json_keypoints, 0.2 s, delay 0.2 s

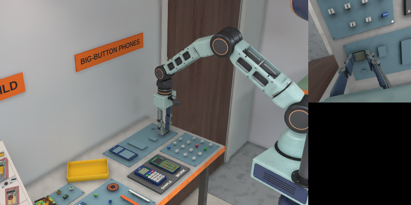R 610 102 29, -1 0 -100, -17 99 0, 40. Base. Camera -467 1121 898, 67 -59 -44, -66 -75 0
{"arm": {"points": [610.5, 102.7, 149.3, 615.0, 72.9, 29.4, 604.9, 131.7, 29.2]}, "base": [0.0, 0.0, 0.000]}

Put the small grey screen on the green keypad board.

{"arm": {"points": [610.5, 102.6, 154.3, 614.4, 76.2, 34.3, 605.4, 128.3, 34.2]}, "base": [0.1, 0.1, 0.000]}
